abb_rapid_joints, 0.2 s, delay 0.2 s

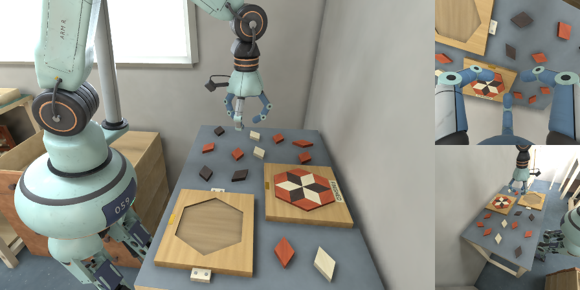R joints -24 9 109 -4 55 -64, 386 173 196, 0 0 -100, 0 100 0, 47, tips 0 -32 133, 27 16 132, -27 16 132. Torso joints 274. Base. Camera 528 -429 509, -29 80 -53, 94 33 -2
MoveAbsJ [-24.2,9.4,108.9,-4.0,54.5,-63.7], vmax, fine, tool0;
g_MoveTo 47.4;
Set_thumb [0.0,-32.3,133.0];
Set_index [27.0,15.9,132.3];
Set_middle [-27.0,15.9,132.3];
Set_torso [274.3];
Set_base [0.0,0.0,0.0];

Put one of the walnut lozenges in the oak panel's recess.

MoveAbsJ [-24.1,9.3,108.9,-4.0,54.5,-63.8], vmax, fine, tool0;
g_MoveTo 48.0;
Set_thumb [0.0,-32.4,133.0];
Set_index [27.2,16.1,132.4];
Set_middle [-27.3,16.1,132.4];
Set_base [0.0,6.8,0.2];
